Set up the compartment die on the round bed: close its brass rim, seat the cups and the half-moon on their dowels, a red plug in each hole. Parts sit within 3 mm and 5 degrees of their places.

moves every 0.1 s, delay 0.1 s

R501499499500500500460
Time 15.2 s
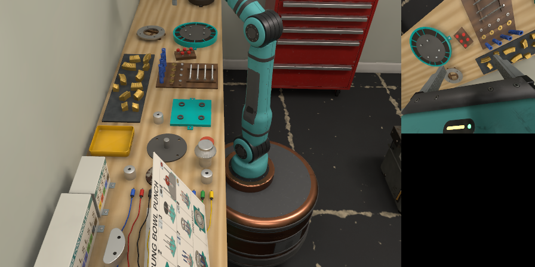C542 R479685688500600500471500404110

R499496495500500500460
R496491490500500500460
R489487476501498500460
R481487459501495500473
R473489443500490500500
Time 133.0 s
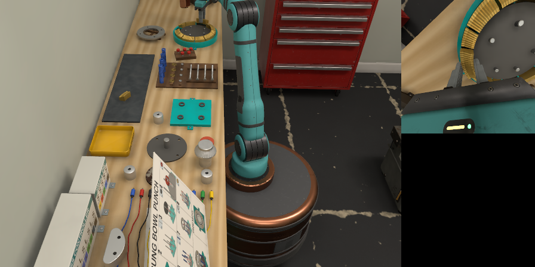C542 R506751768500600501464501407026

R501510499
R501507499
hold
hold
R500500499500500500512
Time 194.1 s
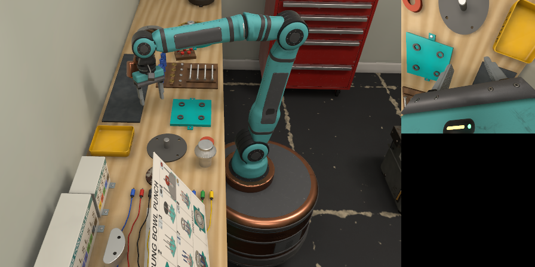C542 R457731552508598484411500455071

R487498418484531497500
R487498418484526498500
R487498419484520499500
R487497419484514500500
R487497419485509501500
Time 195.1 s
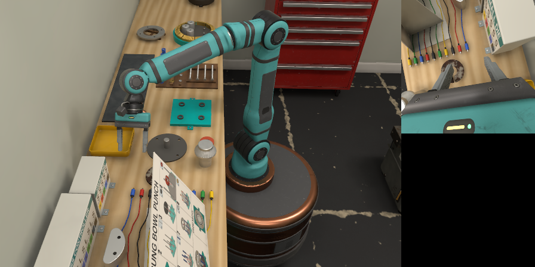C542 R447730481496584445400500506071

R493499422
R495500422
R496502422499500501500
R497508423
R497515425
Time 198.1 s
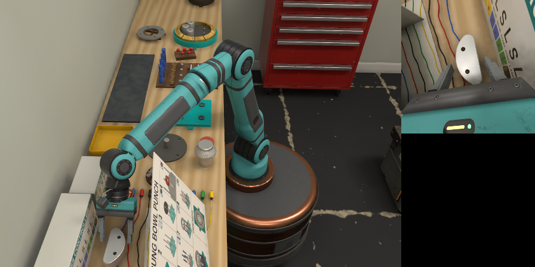C542 R443753411496582443400499506071

R502504497
R501500499499500500500
hold
hold
hold
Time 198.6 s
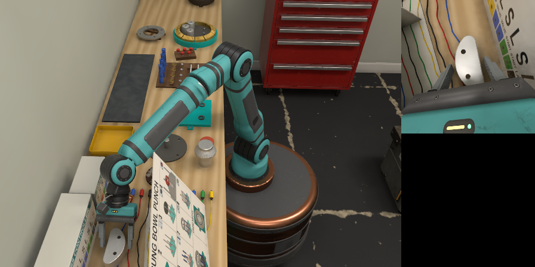C542 R443756408496582443400500506071

R502498500500500500460
R502498500500500500460
R501498501500500500460
R501498501500500500490
R501498501500500500490
R501498501500500500490
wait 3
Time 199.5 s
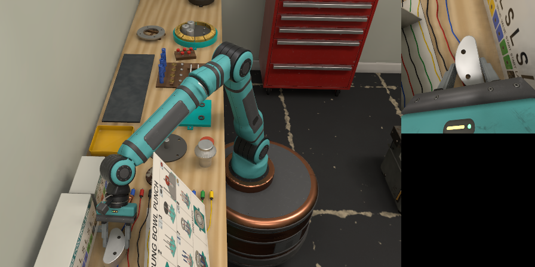C542 R443756408496582443400500506054

hold
R501492505
R502484510
R503471519
R504459527
R504450537
R504445546
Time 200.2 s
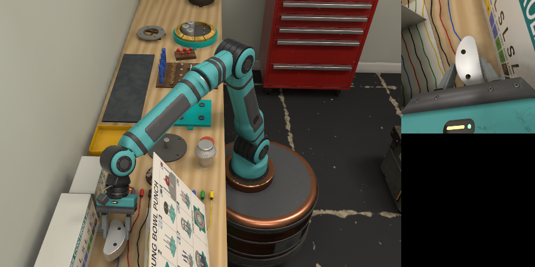C542 R444749414497582443400500506054

R504449555
R504455563
R504467570
R505476575
R508486577
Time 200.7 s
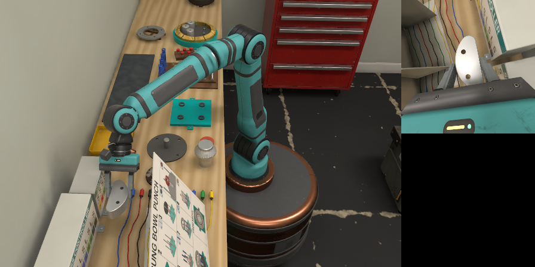C542 R445729438496582443400500506054

R510491578
R512494578
R514495578
R516496578
R517497578
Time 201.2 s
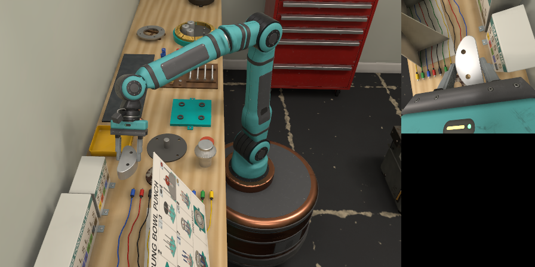C542 R448725472496582443400500506054

R517498578
R518498578
R518498577
R519498577
R519498577
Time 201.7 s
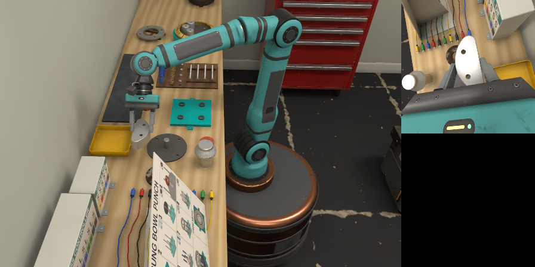C542 R455724506496582442400500506054

R519498577
R519498577
R519499577
R519499577501499500500
R519499577
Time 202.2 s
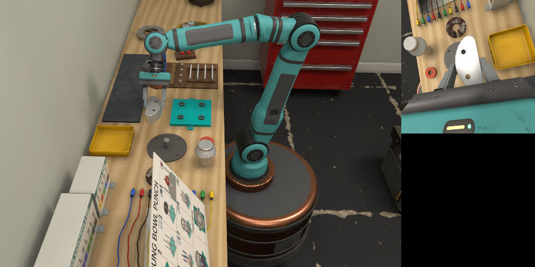C542 R463724539496582442400500506054

R518499577
R518499577
R519499577500499500500
R519499577
R519499577
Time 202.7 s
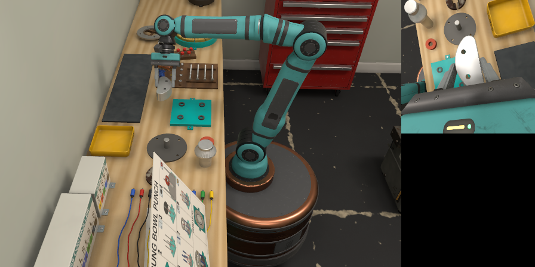C542 R470724573497582443400500505054

R518499577
R519499577
R518499577
R519499578500499500500
R519499578
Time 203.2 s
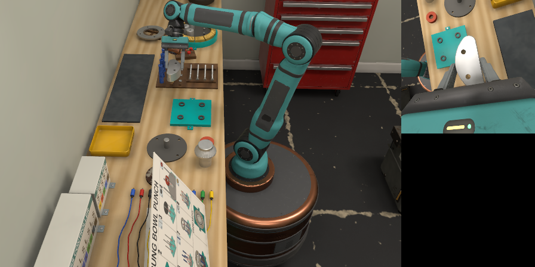C542 R478724607497582443400500505054

R519499578
R519499577
R519499577501499500500
R519499577502499500500
R518499578
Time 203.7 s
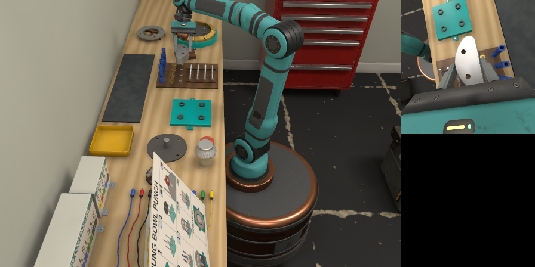C542 R486724641497582443400500504054

R518499578502499499500
R519499578502499499500
R519499577
R519499577502499500500
R519499577
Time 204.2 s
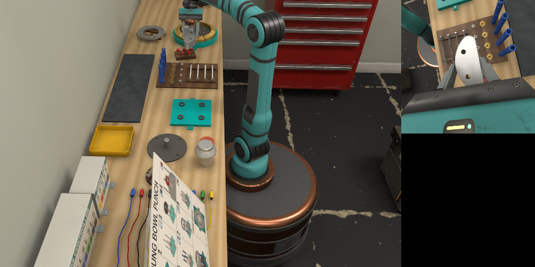C542 R493724675498584445400500503054

R519499577502499500500
R518500577502500500500
R518501577502500500500
R518503577502500500500
R519506576502500500500
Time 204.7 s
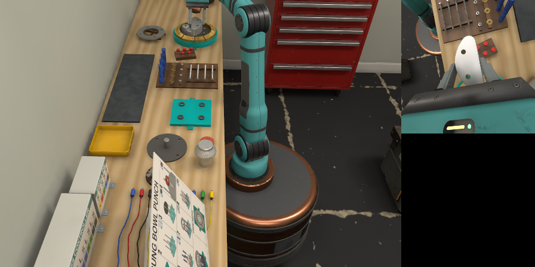C542 R501724709498585448400500503054

R518511575
R517521568
R514531558498499500500
R509536538495499500500
R505535519494500500500
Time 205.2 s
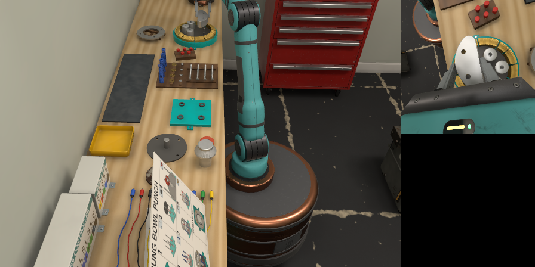C542 R508731740499586449400500503054

R502526506495500500500
R501516500496500500500
R501508499
hold
hold
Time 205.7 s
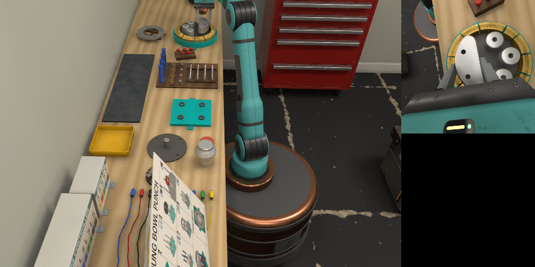C542 R509743745499582443400500502054

hold
hold
hold
R500497498
hold
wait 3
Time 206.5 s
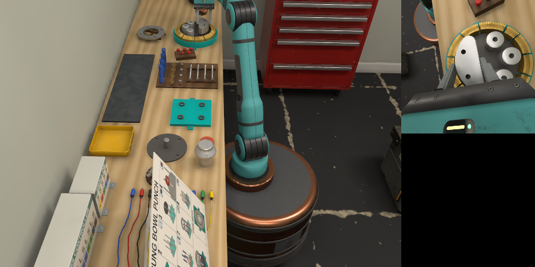C542 R509743745499582443400500502054

R500499499500500501500
R500501499
R500505499
R500508499
R500510499
R500509499
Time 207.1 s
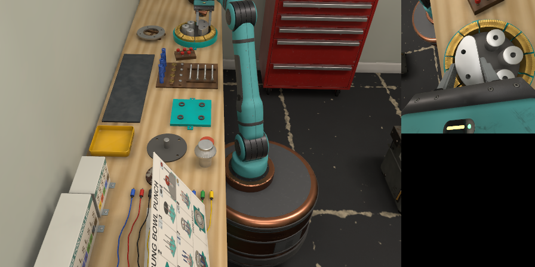C542 R508746745498582443400500502054

R501505499
hold
hold
R501500499500500500513
hold
hold
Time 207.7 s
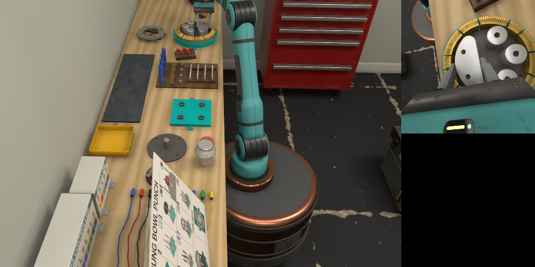C542 R508749745499582443400500502060

R500499498
hold
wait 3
R501490499
R500482497
R497473489501502500500
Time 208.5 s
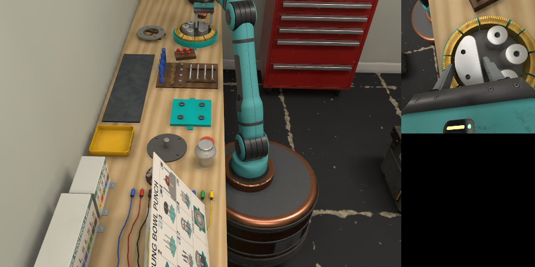C542 R508748745499582442400500502067

R493472479503505500500
R490478471509510499500
R488487468516513498463
R487493467521516497500
R488496467523517496500
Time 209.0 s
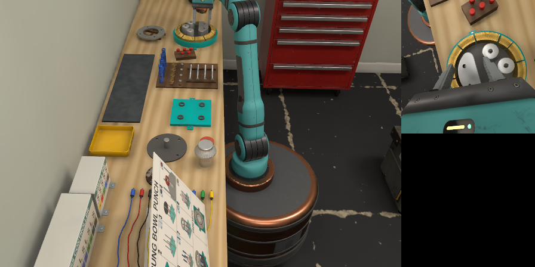C542 R505739736494587451401500512067

R489498468523517495500
R489499469523516494500
R490499470522516493500
R490499468521517492500
R487500457515520493500
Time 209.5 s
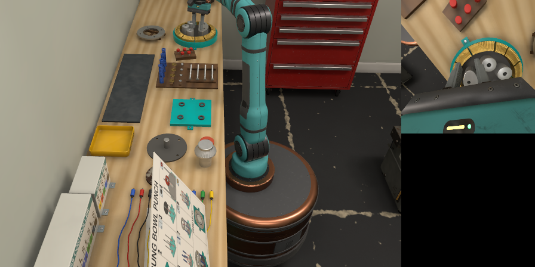C542 R500739723494599484407500536030

R483502446510523495500
R483506446505519497500
R486508455502512499500
R491510471500506500500
R495509483
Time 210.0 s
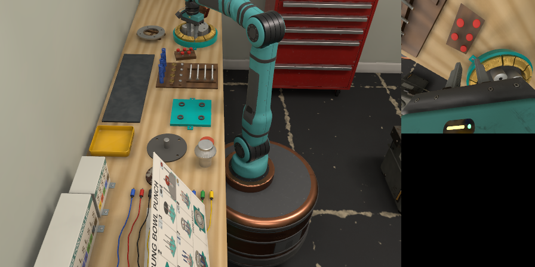C542 R494741702500600501421499561030

R498506492
hold
hold
hold
R502506499
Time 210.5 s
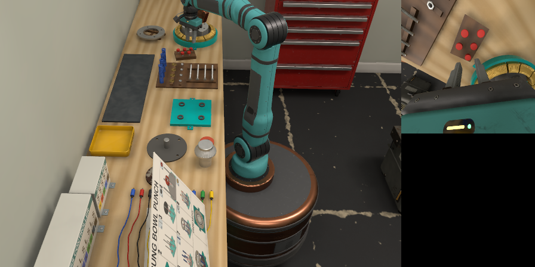C542 R492744698500600500422499563030

R502514499
R502524499
R501527499
R501524499
R501517499
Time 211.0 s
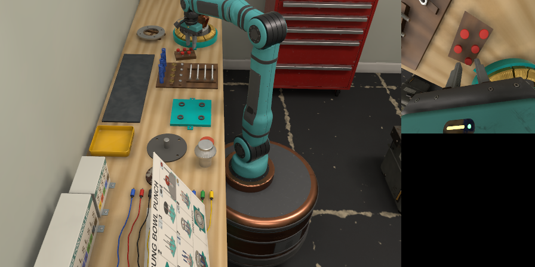C542 R493752698500600500422500563030

R501509499500500500500
hold
hold
R501498499500500500470
hold
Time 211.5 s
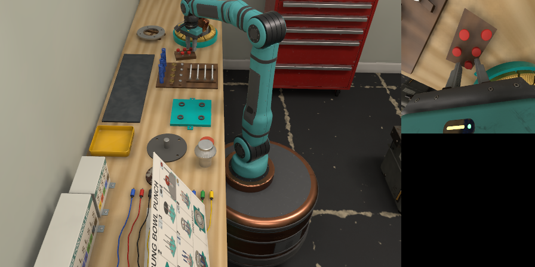C542 R493756698500600500422500563029

hold
hold
hold
hold
hold
R500492499
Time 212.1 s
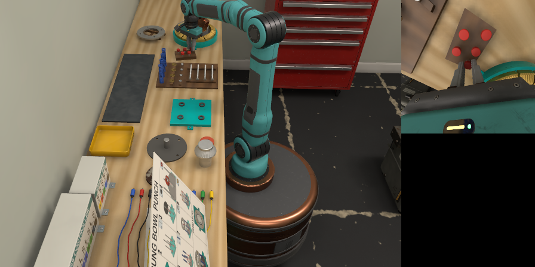C542 R493756698500600500422500563016

R500483499
R500468499
R501457499
R501454503
R501459510
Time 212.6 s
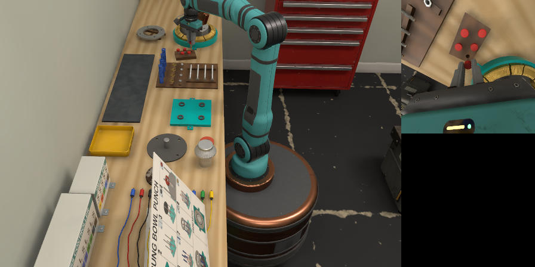C542 R493745699500600500422500563016

R500470528
R499480547
R499488563
R499493570
R500497573
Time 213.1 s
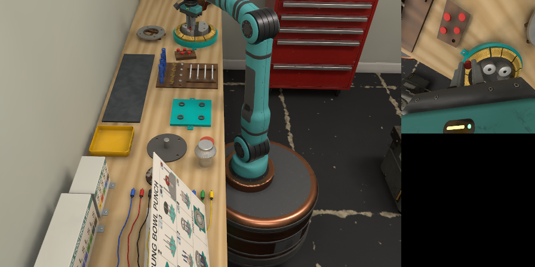C542 R492734716500600499422500563016

R500499573
R500501570
R500504565
R500506553
R500509540
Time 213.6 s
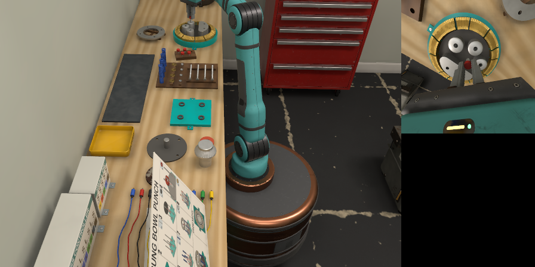C542 R491735747500600499422500563016

R500509524
R500508512
R500504504
hold
hold
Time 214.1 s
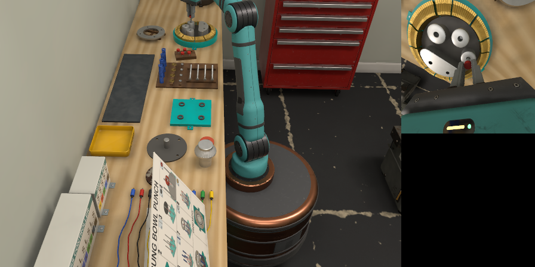C542 R491739756500600500422500563016

hold
R500500499
R500502499
R500505499
R501508498
R501510498
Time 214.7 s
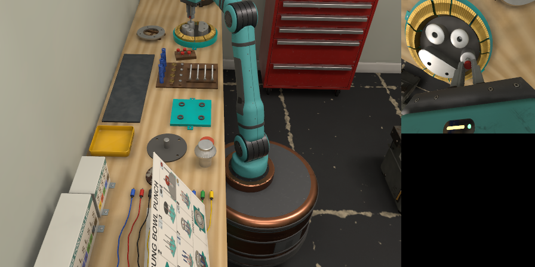C542 R491740757500600500422500563016

R501513499
R501519499
R500523499
R500520499
hold
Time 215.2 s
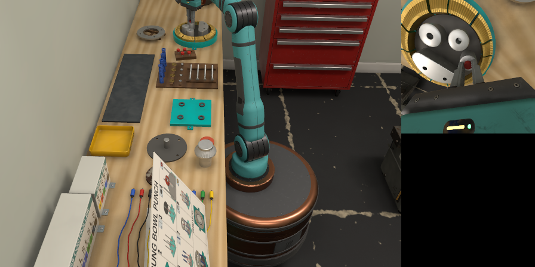C542 R491746756500600500422500563016

hold
R500511499500500500500
hold
R500510499
R500505499
R500501499500500500514
R500500499
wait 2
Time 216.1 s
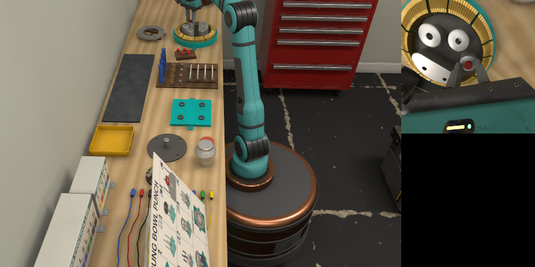C542 R491746756500600500422500563030

R501498499
R501492499
R500485496
R497479484
R493478469
R488482450
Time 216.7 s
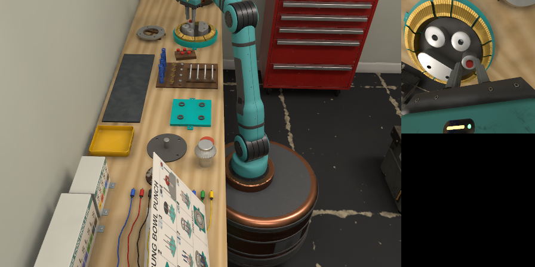C542 R490741754500600500422500563030

R484487435
R482492427
R481496423
R481500423
R481504424
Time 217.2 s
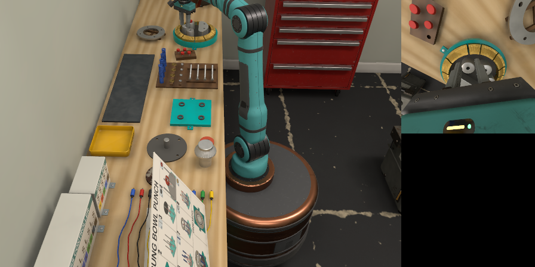C542 R483738725500600500422500563030

R482511428
R484519434
R489526451
R493529469
R497525486
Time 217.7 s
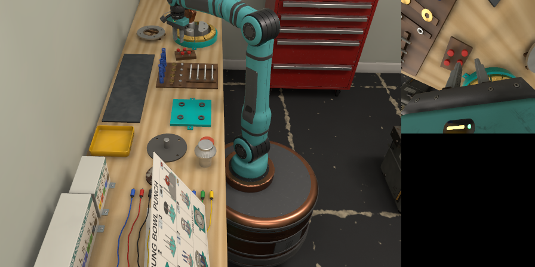C542 R476745697500600501422500563030

R499518494
hold
hold
hold
hold
R501504499
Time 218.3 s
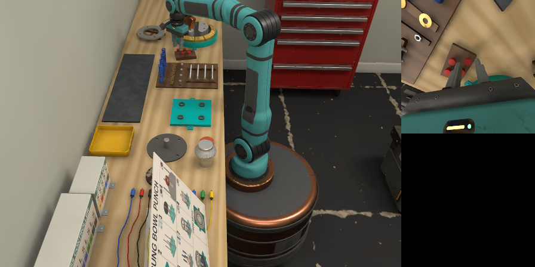C542 R476751695500600500422500563030

R501509499
R501512499
R501510499
hold
hold
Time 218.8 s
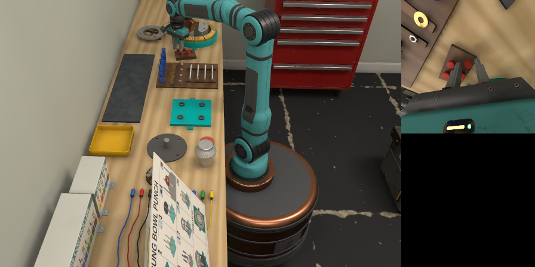C542 R476756695500600500422500563030

hold
R500499499500500500469
hold
hold
hold
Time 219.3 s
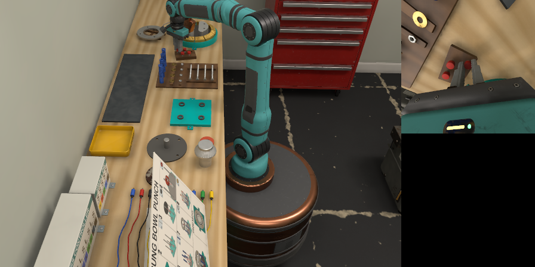C542 R476756695500600500422500563016

R501499499
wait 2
R501492499
R501483499
R501466499
R502453502
R510448513
R519452528
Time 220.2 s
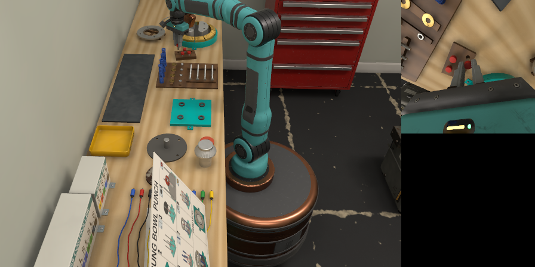C542 R476746696500600500422500563016

R529464545
R535477556
R539488561
R540494563
R541498563
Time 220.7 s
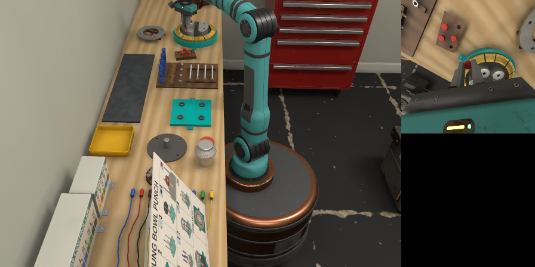C542 R487732715500600499422500563016

R541501563
R540504561
R537507557
R529511546
R521514532
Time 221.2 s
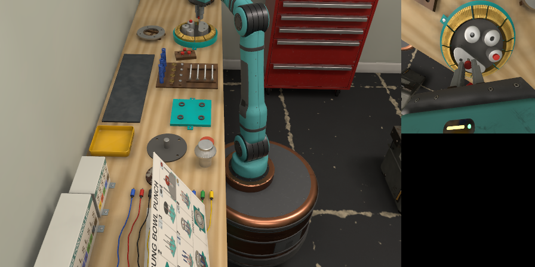C542 R504733742500600499422500563016

R511515517
R506512506
R502507501
hold
hold
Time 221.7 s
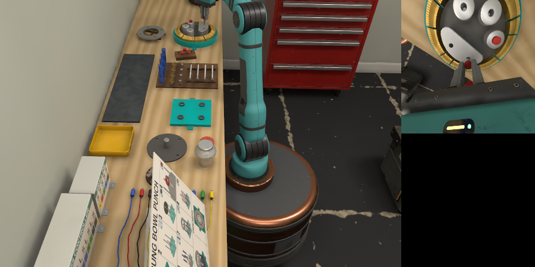C542 R510739751500600500422500563016

hold
R500500498
R499502498
R499505498
R500507499
R501510499
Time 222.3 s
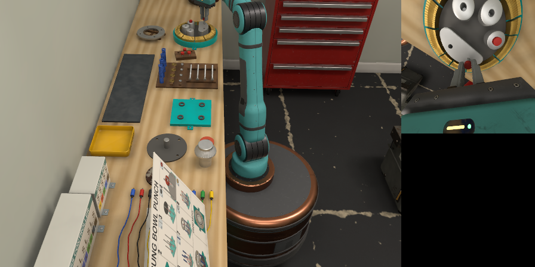C542 R509740751500600500422500563016

R501514499
R500521499
R500524499
R500521499
hold
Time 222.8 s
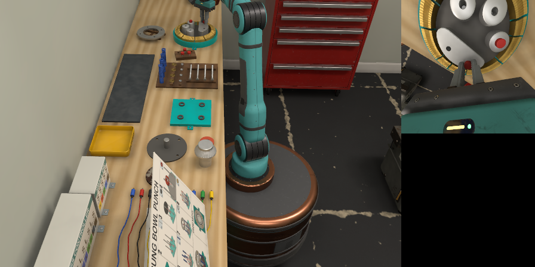C542 R509745751500600500422500563016

R500511499
hold
hold
R500505499
R500501499500500500515
R500500499
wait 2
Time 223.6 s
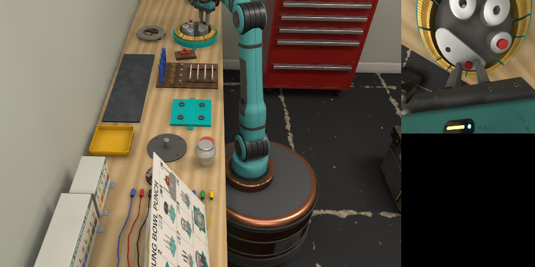C542 R510746751500600500422500563031

R500499499
R500493500
R499486498
R496480489
R491478476
R483482459
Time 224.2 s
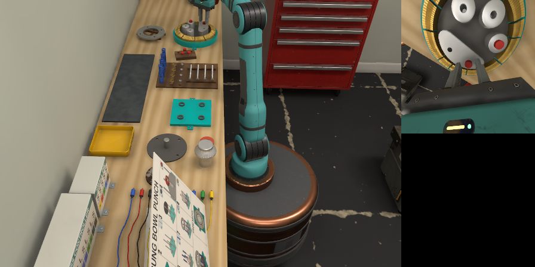C542 R508742749500600500422500563031

R477487446
R473492436
R472495432
R471497432
R471499432
